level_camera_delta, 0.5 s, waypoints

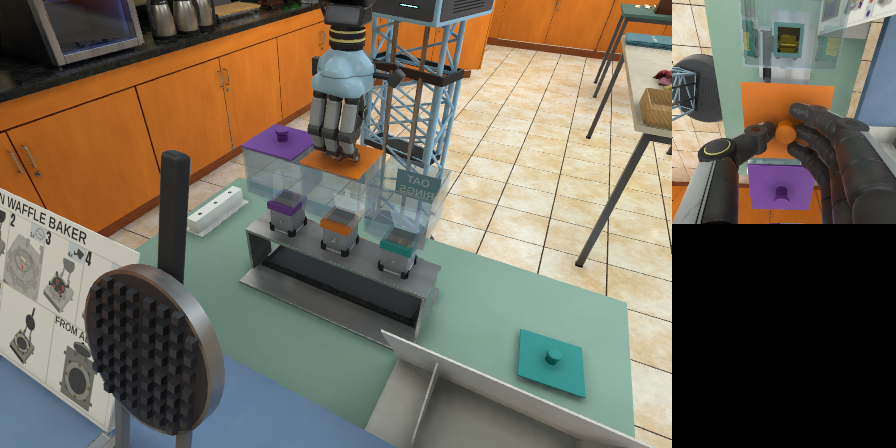R 21 342 697, 0 100 -1, -47 -1 -88, 22, tips 0 -22 176, 30 15 177, 0 23 179, -30 16 177. Camera 732, 1 61 79, 100 -2 0

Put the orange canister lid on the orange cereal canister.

R500498500500500500502t500500500i500500500m500501500r500500500
